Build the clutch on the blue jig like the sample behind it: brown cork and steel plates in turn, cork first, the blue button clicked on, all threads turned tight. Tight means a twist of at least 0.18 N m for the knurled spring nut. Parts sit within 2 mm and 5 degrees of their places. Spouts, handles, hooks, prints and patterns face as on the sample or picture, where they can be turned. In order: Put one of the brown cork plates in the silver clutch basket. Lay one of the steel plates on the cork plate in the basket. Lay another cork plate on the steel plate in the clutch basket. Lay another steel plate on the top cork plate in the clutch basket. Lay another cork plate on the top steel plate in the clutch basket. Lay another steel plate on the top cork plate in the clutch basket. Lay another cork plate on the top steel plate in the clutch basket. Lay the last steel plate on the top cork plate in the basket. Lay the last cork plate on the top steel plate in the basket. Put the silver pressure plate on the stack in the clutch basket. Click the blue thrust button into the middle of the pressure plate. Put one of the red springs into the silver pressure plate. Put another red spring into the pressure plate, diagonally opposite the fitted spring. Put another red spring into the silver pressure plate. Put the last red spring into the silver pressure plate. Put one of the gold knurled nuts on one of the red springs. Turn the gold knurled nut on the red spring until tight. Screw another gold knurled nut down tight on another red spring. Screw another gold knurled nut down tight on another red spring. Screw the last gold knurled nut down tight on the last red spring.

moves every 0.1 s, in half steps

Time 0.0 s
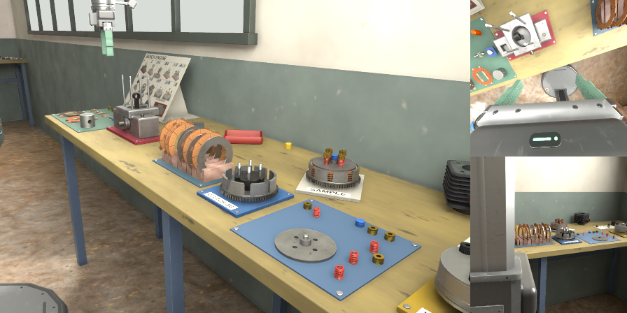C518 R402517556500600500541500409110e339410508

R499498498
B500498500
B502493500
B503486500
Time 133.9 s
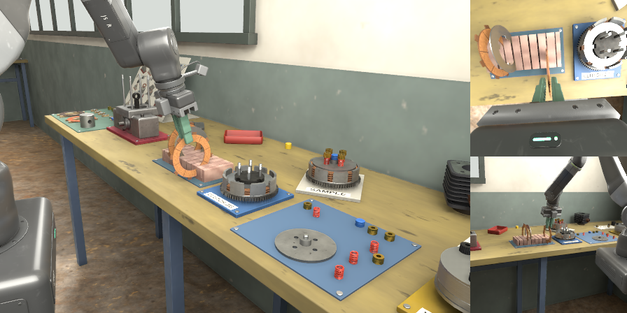C518 R474563471521596517562500422011e430433417

R504498498497500504500
R507496501492500511500
R509496504485500519500
R508496507480500526500
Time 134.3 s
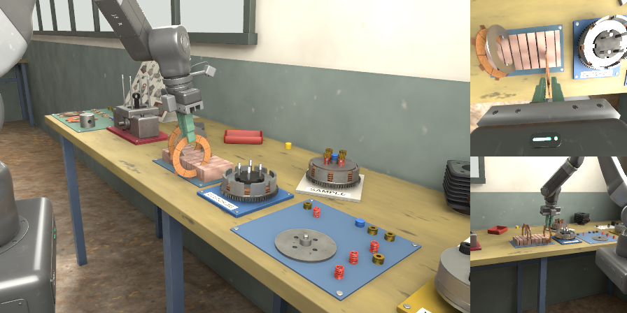C518 R476563472512599509562499422011e432434418

R510494506477500530500
R510494506478500531500
R510496506478500531500
R510500506475500531500
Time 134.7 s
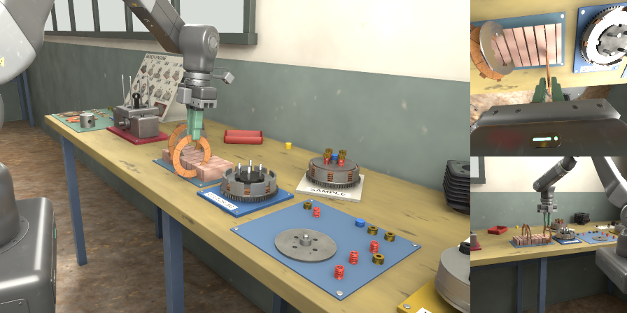C518 R478562474489599491562500422011e440441424

R509502504475500531500
R509506504477500530500
R509506504477500530500
R507506505479500529500
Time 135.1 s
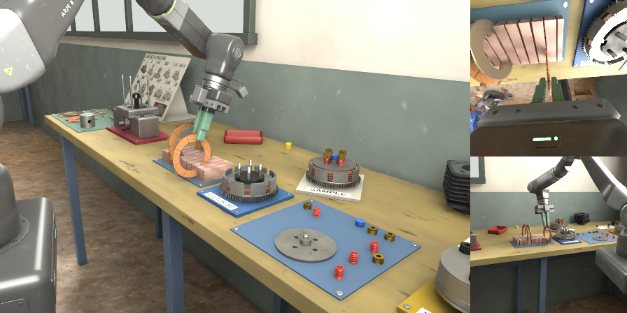C518 R480564476468591474562500422011e449454433

R505504502482500522500
R504500498488500515500
R502498499
R500500500499500503500
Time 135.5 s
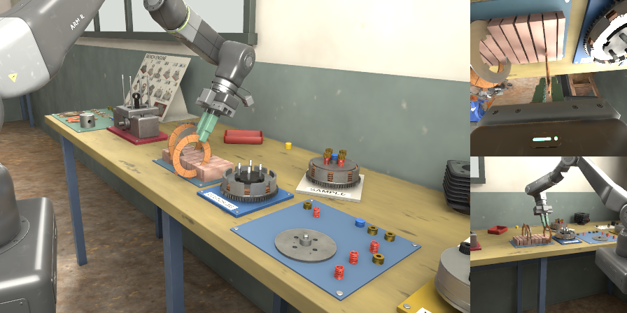C518 R481564477459585467562500422011e454462437

hold
hold
R500498496500500500489
hold
R499498498
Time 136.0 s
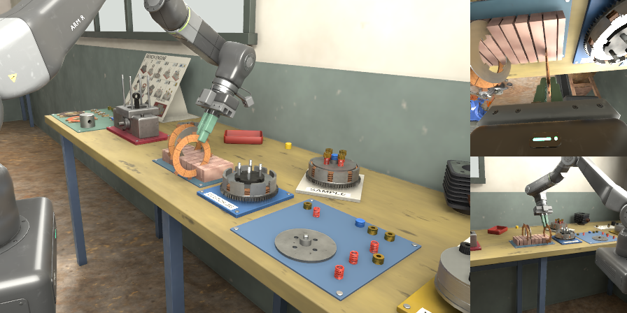C518 R481564477459585467562500422003e454462438

hold
hold
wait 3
R491496491
R484494486
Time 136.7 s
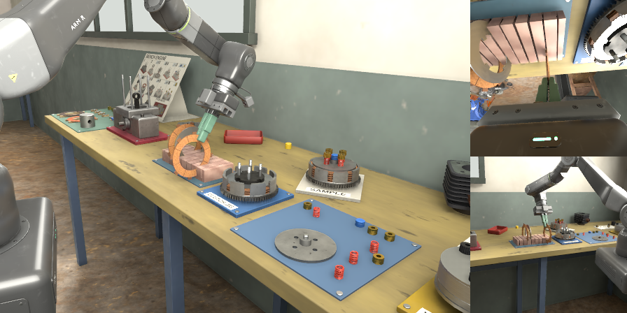C518 R481564477459585467562500422002e454462437

R479492481
R476492479
R476490479
hold
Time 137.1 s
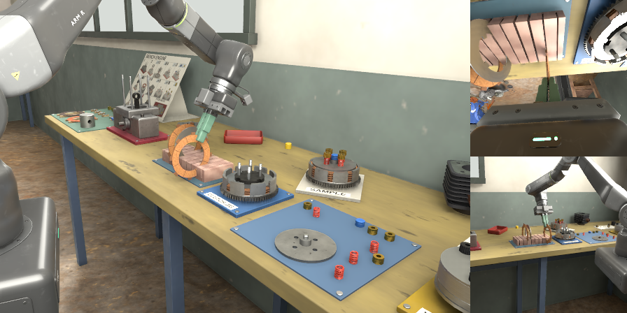C518 R480564476461587469562500422002e452459436

R478490480
R478490480494500505500
R477490480494500505500
hold
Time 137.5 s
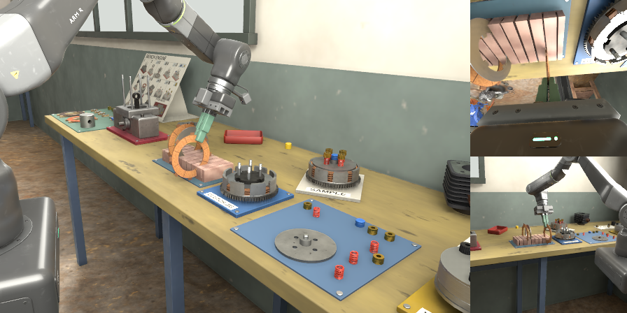C518 R480564476463588470562500422002e452457435

R477492480495500507500
hold
R477492480495500507500
hold
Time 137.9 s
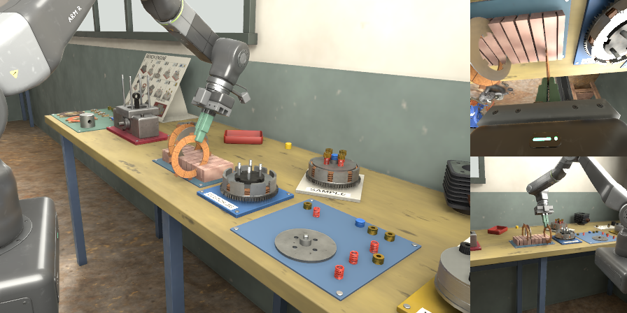C518 R480564476464589472562500421002e451456434

R477492480
R477492480495500507500
hold
R477492480
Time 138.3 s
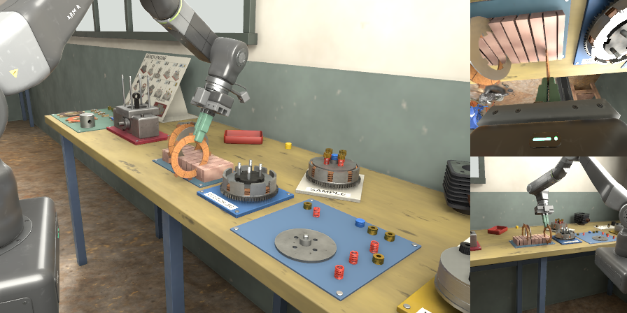C518 R479564475465589473562500421002e450455434

R477492480494500505500
hold
hold
hold
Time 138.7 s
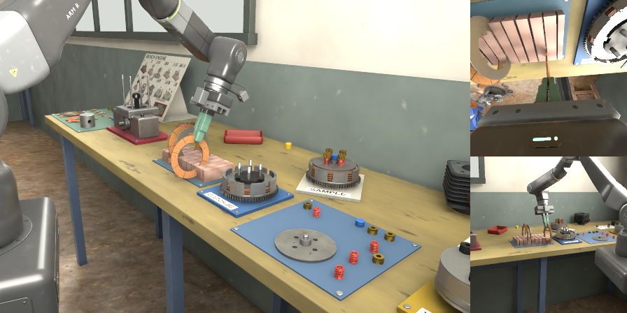C518 R479564475466590473562500421002e450455433

R476492479496500504500
R475492477497500504500
R475492477497500504500
hold
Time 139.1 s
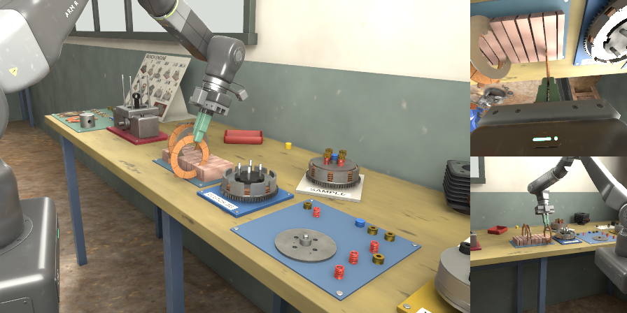C518 R479564475467591475562500421002e449453432

R476492479496500504500
R475492477
R473492478496500504500
hold
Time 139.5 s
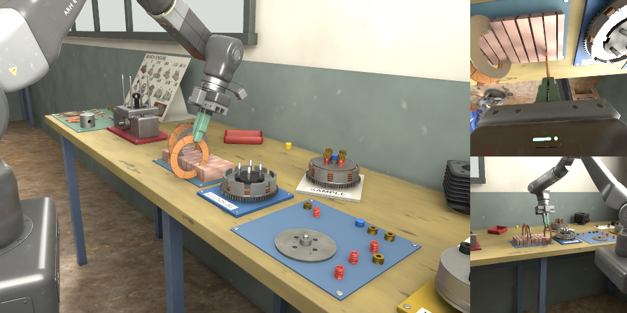C518 R479564475469592476562500421002e448452432

R475492477494500505500
R475492477494500505500
hold
R473492478496500504500
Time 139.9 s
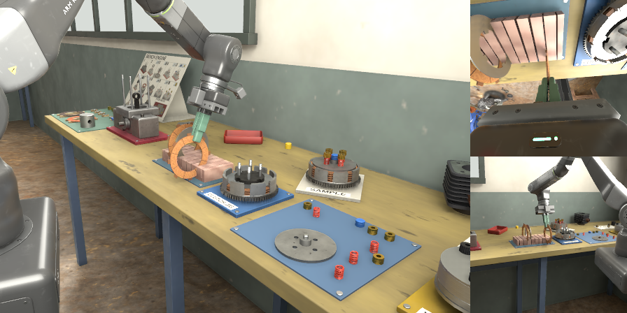C518 R479564475470592476562500422002e448451431

hold
hold
R473492478
R473492478495500507500
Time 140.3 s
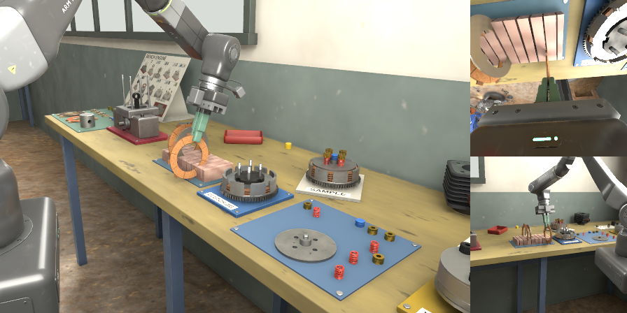C518 R478564475471593477562500422002e447450431

hold
R472492476494500505500
hold
hold
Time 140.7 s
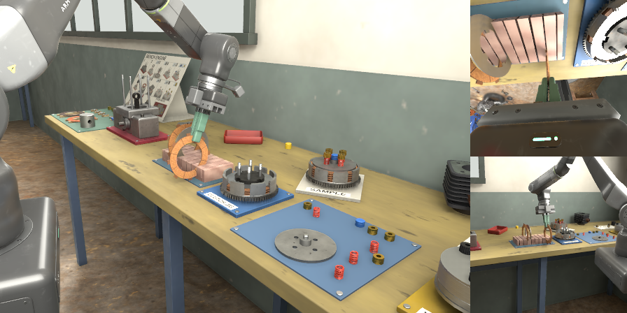C518 R478564474473594478562500422002e447450430

hold
R473492478493500508500
hold
hold
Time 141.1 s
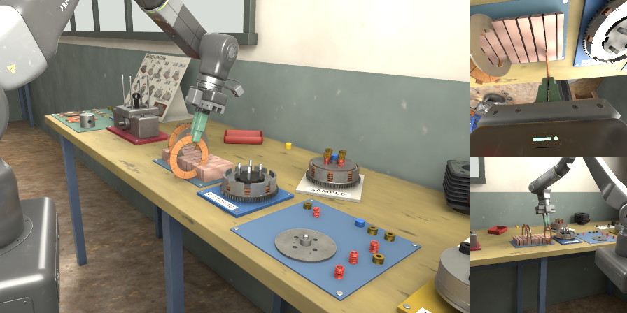C518 R478564474473594479562500422002e446449430

R473492478493500508500
hold
R473492478493500508500
hold
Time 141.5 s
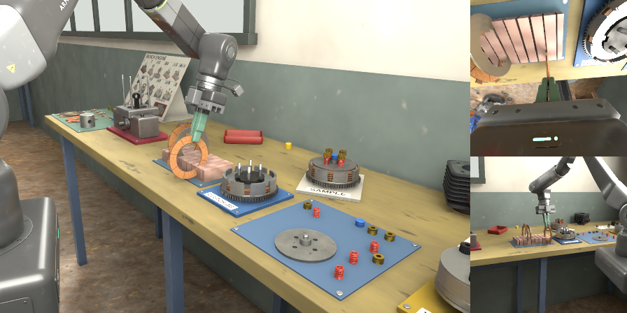C518 R478564474474594479562500422002e446449430

R473492478495500507500
hold
R472492476
hold
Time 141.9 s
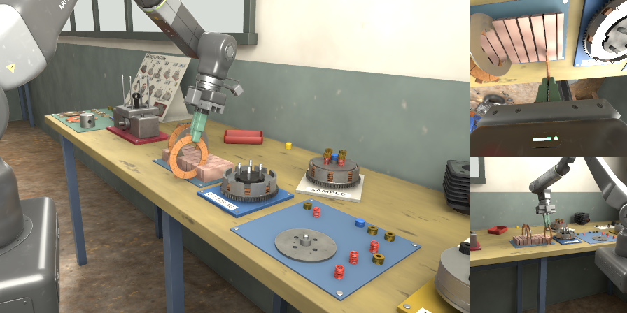C518 R478564474474595480562500422002e446448429

hold
R472492476495500507500
hold
hold
